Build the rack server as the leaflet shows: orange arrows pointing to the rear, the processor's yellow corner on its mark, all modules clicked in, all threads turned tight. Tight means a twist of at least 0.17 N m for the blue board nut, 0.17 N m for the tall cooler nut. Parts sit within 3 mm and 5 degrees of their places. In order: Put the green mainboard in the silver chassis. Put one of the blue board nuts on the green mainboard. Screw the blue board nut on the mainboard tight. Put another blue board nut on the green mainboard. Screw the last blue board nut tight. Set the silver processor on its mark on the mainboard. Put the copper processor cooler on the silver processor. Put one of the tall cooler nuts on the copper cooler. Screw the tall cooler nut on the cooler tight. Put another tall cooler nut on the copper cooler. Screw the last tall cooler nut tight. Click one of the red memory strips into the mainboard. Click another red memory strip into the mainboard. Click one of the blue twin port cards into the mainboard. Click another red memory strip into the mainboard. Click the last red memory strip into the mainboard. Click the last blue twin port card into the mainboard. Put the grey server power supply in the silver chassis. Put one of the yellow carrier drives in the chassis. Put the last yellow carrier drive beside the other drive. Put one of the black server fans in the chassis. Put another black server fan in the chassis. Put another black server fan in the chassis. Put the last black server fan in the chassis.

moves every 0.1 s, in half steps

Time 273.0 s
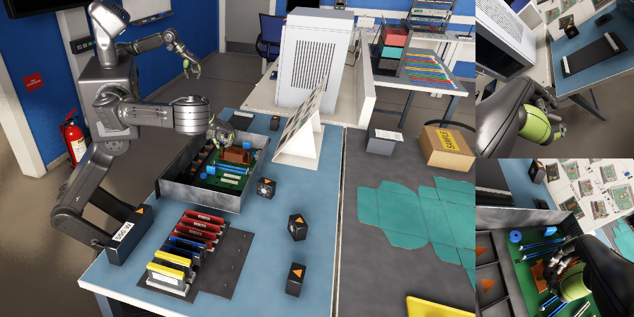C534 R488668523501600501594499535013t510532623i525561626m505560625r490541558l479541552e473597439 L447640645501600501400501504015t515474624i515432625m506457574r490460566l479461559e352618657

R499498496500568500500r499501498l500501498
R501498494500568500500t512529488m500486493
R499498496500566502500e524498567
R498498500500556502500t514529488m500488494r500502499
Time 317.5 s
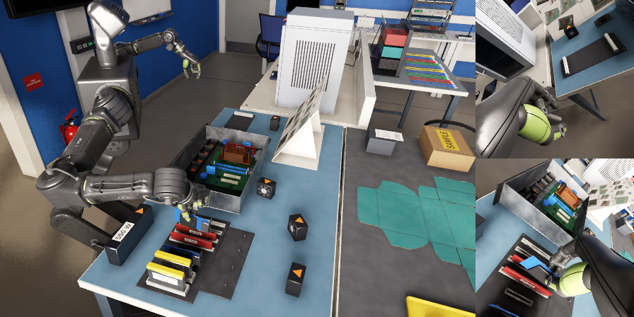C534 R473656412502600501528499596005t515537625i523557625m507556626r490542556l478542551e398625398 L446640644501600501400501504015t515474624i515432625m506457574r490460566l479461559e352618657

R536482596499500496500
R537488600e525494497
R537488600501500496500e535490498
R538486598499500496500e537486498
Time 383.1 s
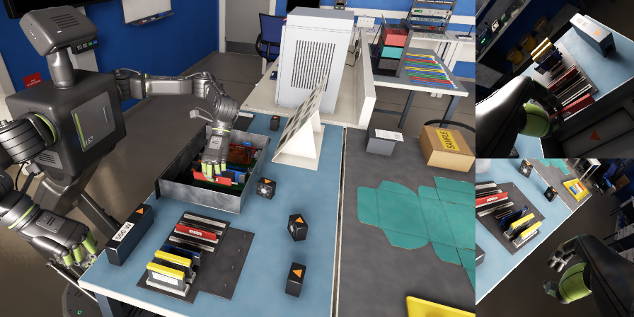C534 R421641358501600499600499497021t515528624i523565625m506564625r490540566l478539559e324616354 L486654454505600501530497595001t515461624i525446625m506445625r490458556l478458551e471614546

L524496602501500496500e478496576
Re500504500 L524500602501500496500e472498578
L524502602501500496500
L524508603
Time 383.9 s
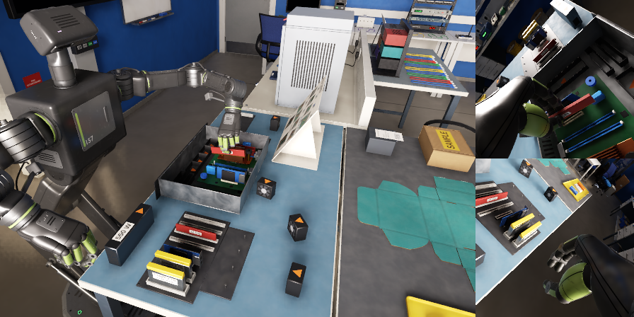C534 R421641358501600499600499497021t515528624i523565625m506564625r490540566l478539559e324616354 L497657497512599502529495595001t515461624i525446625m506445625r490458556l478458551e457616577

L514514557501500497500
L508522531e488500514
L502530514
R498498501 L499540504
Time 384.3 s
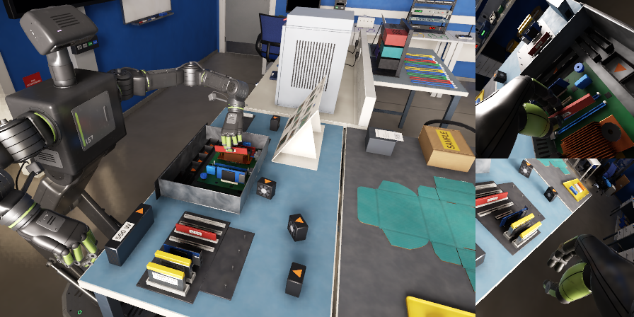C534 R421641358501600499600499497021t515528624i523565625m506564625r490540566l478539559e324616354 L499662505513599502530494595001t515461624i525446625m506445625r490458556l478458551e453616581

L499548503
L498540501
L498526501
L498510501
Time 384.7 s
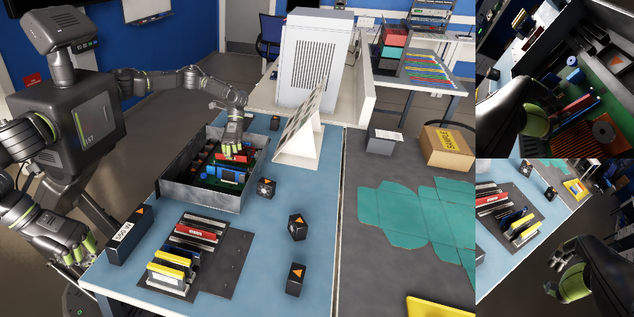C534 R421641358501600499600499497021t515528624i523565625m506564625r490540566l478539559e324616354 L499670505513599503529494595001t515461624i525446625m506445625r490458556l478458551e453619581

hold
hold
L498498501
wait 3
L497498499
hold
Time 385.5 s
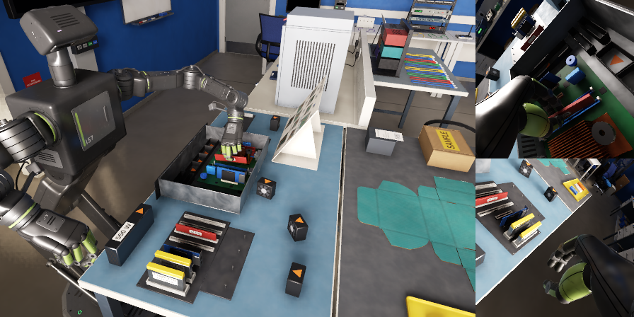C534 R421641358501600499600499497021t515528624i523565625m506564625r490540566l478539559e324616354 L499671505513599503529494595001t515461624i525446625m506445625r490458556l478458551e453620581

hold
L501498502
L501500502499498498500
L499502504497496499500
L499506504496496499500
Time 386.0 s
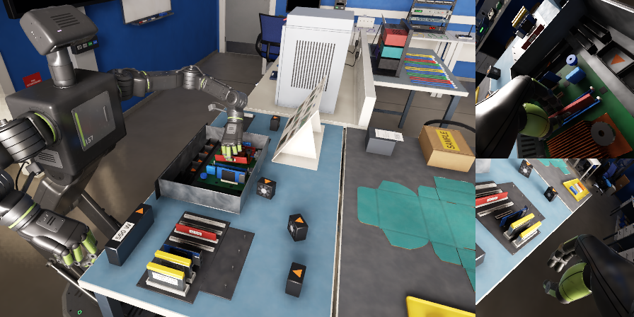C534 R421641358501600499600499497021t515528624i523565625m506564625r490540566l478539559e324616354 L500672505514599502528494596001t515461624i525446625m506445625r490458556l478458551e453620581

L501508504
L501508502498498501500
L500506500
L499504498t501484494i497510496m500507497r500499500
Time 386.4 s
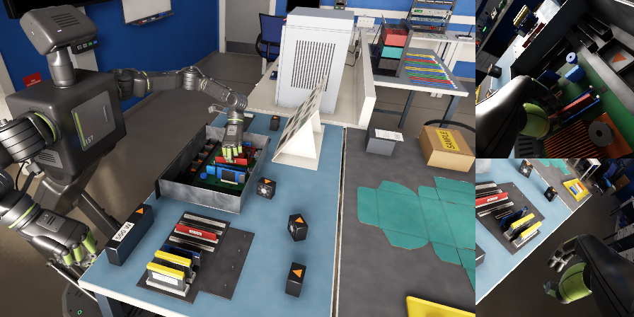C534 R421641358501600499600499497021t515528624i523565625m506564625r490540566l478539559e324616354 L500673505513599501527496596001t515461624i524446625m506445625r490458556l478458551e452621582

hold
L500500500
L503500501
L503500503
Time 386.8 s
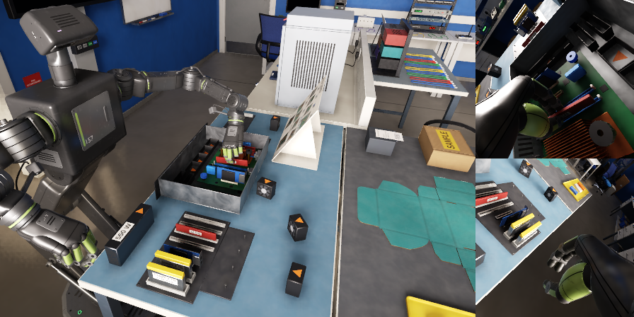C534 R421641358501600499600499497021t515528624i523565625m506564625r490540566l478539559e324616354 L500674505513599501527496596001t514461624i524446625m506444625r490457556l478458551e452621581

L503498503
L503498501
L499500498
hold
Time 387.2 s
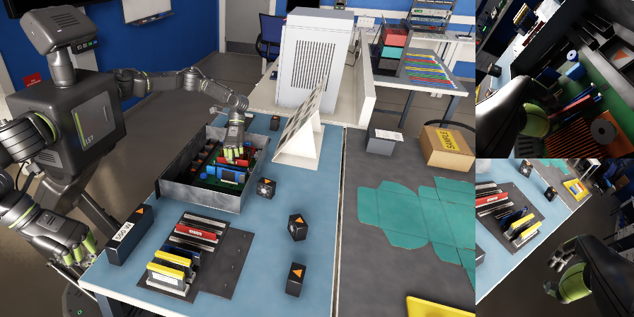C534 R421641358501600499600499497021t515528624i523565625m506564625r490540566l478539559e324616354 L501674505513599501527496596001t514461624i524446625m506444625r490457556l478458551e453621581

L494500502
L491500505
L489502506501500502500
L491502505501500504500
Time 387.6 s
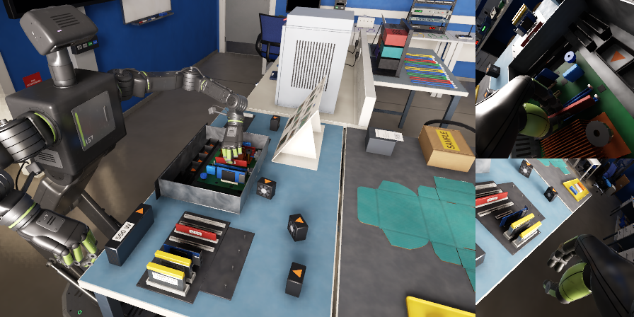C534 R421641358501600499600499497021t515528624i523565625m506564625r490540566l478539559e324616354 L499675506513599501527496596001t514461624i524446625m506444625r490457556l478458551e452621581

L495502504500500508500
L498502501501500510500t503484494
L502504499501500510500
L504504501499500511500
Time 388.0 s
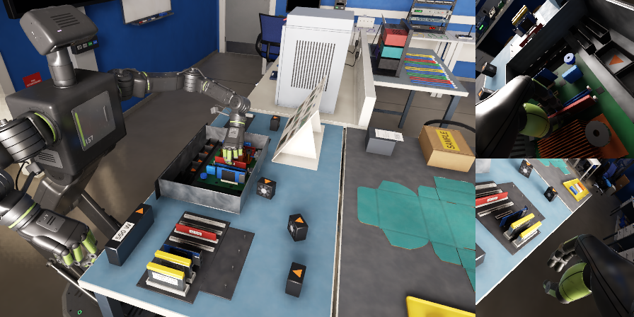C534 R421641358501600499600499497021t515528624i523565625m506564625r490540566l478539559e324616354 L499676506505600501527497596001t514461624i524446625m506444625r490457556l478458551e454622580

L505504503499500509500
L503504503498500507500
L503504503497500505500
hold
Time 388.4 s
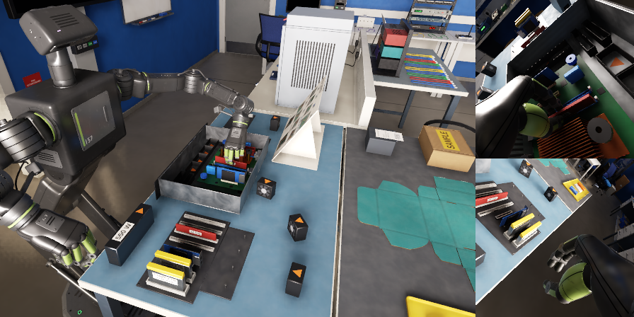C534 R420641358501600499600499497021t515528624i523565625m506564625r490540566l478539559e324616354 L500676506500600500527500596001t515461624i524446625m506444625r490457556l478458551e455623578

hold
hold
hold
L499500503508502498500t503480492i497513495m499510495
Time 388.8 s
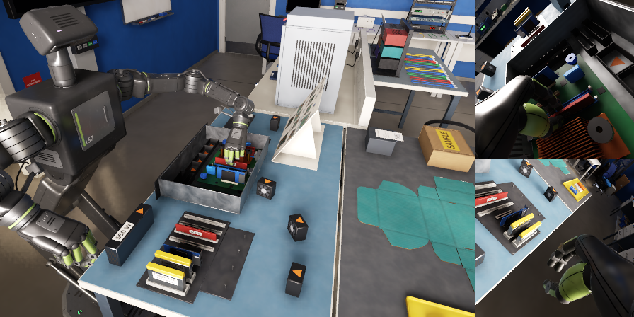C534 R421641358501600499600499497021t515528624i523565625m506564625r490540566l478539559e324616354 L500677505501600501527499596001t515461624i524445625m506445625r490457556l478458551e455623578

L498500501517502495500t505467483i495519491m499516491l501501501e512484490
L498502501517504495500t507459475i494524487m499521487
L499506503515504495500t507458474
L499512504
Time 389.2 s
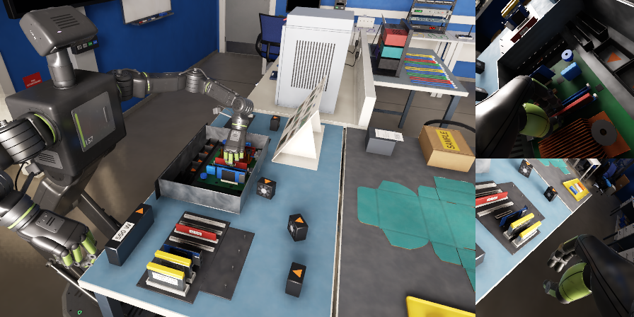C534 R420641358501600499600499497021t515528624i523565625m506564625r490540566l478539559e324617354 L500677505504599512529487595000t515461624i524447625m505446624r490457556l479459552e457621575

L501516508m500519489l500500499
L501522510
L502526512
L502528514t507457473i494522489m499519488
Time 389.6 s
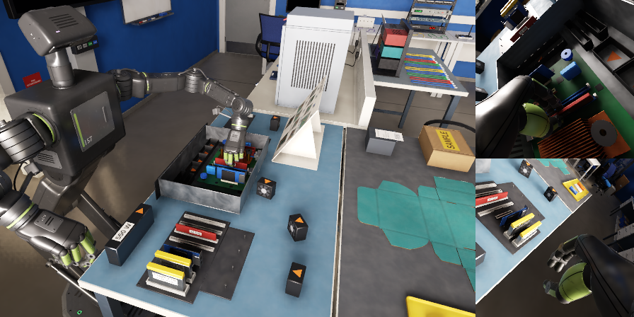C534 R420641358502600499600498497021t515528624i523565625m506564625r490540566l478539559e324616354 L500678505505599511529488595000t515461624i524447625m505446624r490457556l478459551e457621575

L503530516
L503532516
L502532518
hold
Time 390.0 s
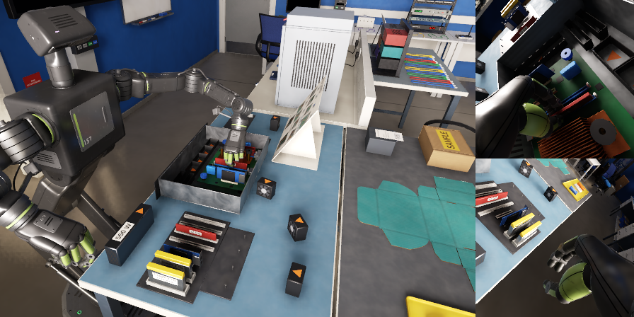C534 R420641358502600499600498497021t515528624i523565625m506564625r490540566l478539559e324616354 L500678505505599511529488595000t515460624i524446625m506446624r490457556l478459551e457621575

L501534516
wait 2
L500528515
L500522513
L499514509
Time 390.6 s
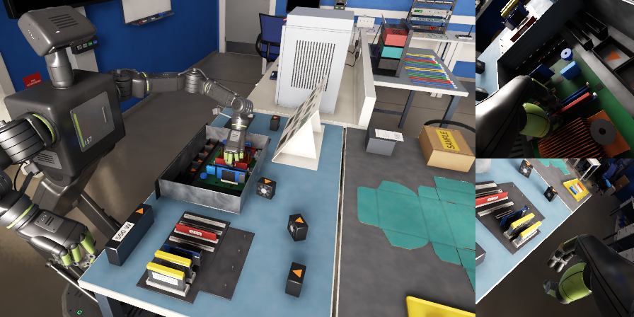C534 R420641358501600499600499497021t515528624i523565625m506564625r490540566l478539559e325616354 L500677505505599511529488595000t515460624i524446625m506446624r490457556l478459551e457621576

L498504507
L497498505
L497494503
L497492503
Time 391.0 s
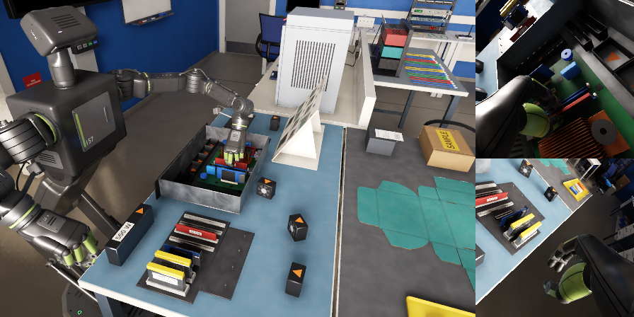C534 R421641358501600499600499497021t515528624i523565625m506564625r490540566l478539559e325617354 L500677505504599512529487595000t515460624i524446626m506445624r490457556l478459551e457621575

L497492503
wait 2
Lt503477490i497512495m499511495
Lt501500500i500501500m500501500
Lt500502500i500498500m500498500
Lt500504500i500496500m500496500
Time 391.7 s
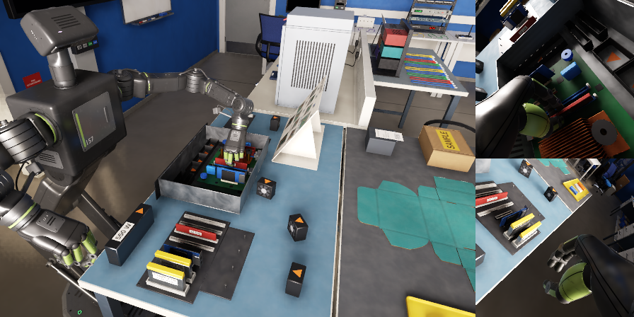C534 R421641358501600499600499497021t515528624i523565625m506564625r490540566l478539559e324617354 L500677505504599512529487595004t515462624i525444626m506444625r490457556l478459551e457621575

Lt500505499i500494499m500495499r500501502l500501501
R499498503 Lt500505500i499495499m500494500r500500504l500502505
L500498500i499497500m500498501r500501504
Lt499505501
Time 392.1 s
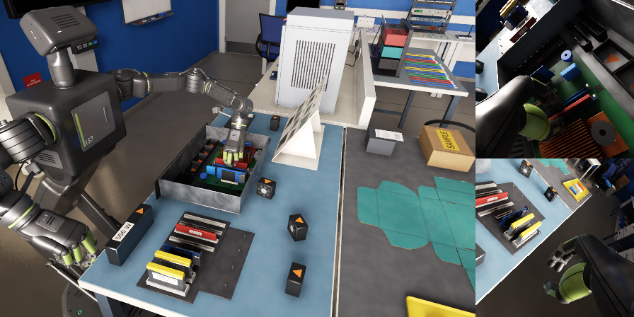C534 R421641358501600499600499497021t515528624i523565625m506564625r490540566l478539559e324617354 L500676505504599513529487595011t516465623i524438625m506438625r490457560l478461555e457621575

L501500502t499505501i500501500r500503504
Lr500502504l501500502
L498498501r500501504
L498492501t499505502r500500502
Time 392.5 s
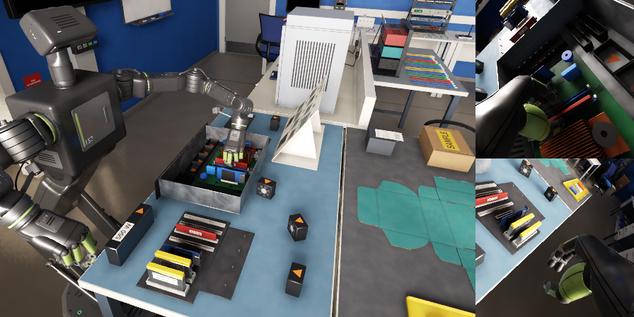C534 R420641358501600499600499497021t515528624i523565625m506564625r490540566l478539559e324617354 L500676505504599513529486595012t515466624i524439625m506439625r490460564l479461557e457621575

L498482501r500500502l500500502
L497468499t499503501
L494460487t500499500l500500502
L490456469t500497499
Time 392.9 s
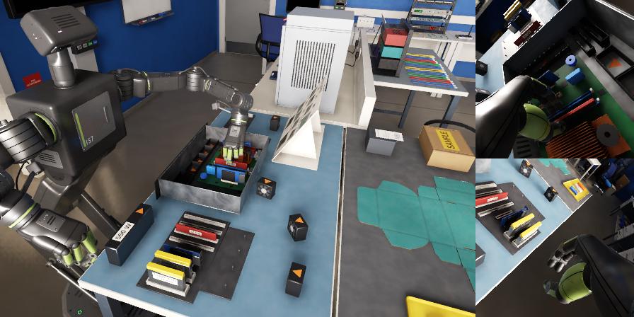C534 R421641358501600499600499497021t515528624i523565625m506564625r490540566l478539559e324617354 L499671504504599512529487595016t515470625i524439625m506439625r490460566l479461559e458619575

L484458448498502501500e516484478
L477466428e521486468
L475474414496500501500e525492459
L473484408496500501500e528496449
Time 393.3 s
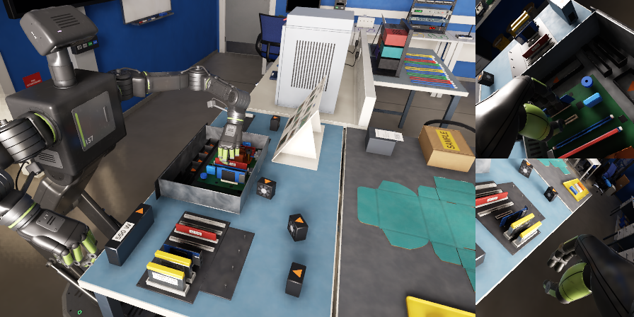C534 R421641358501600499600499497021t515528624i523565625m506564625r490540566l478539559e324616354 L495663489504599511530489595013t515467625i524439625m506439625r490460566l479461559e463616567

L472488404496500499500
L470494405496500501500
L470494405494500502500
L471498407494500500500
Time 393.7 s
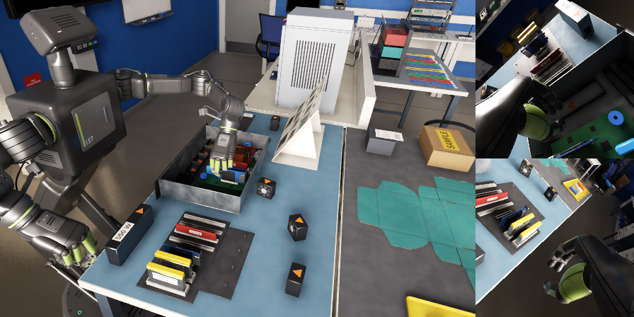C534 R421641358501600499600499497021t515528624i523565625m506564625r490540566l478539559e324616354 L489662467503600508530491595013t515467625i524439625m506439625r490460566l479461559e469617554

L472500406494500500500e520498429
L472502406
L471508407496500501500
L471518408494500502500
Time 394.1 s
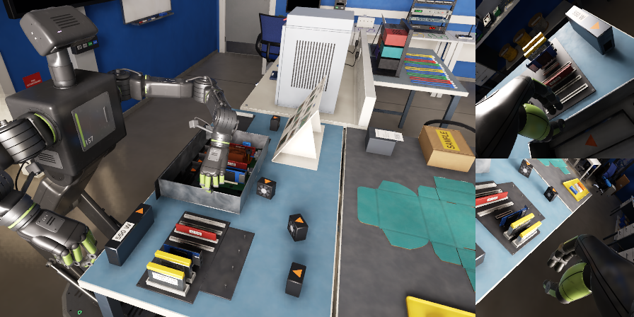C534 R421641358501600499600499497021t515528624i523565625m506564625r490540566l478539559e324616354 L483663446502600505530494595013t515467625i524439625m506439625r490460566l479461559e472617537

L474524410
L474528412496498499500e498512421
L474530416496498499500e494510427
L477528428496500499500
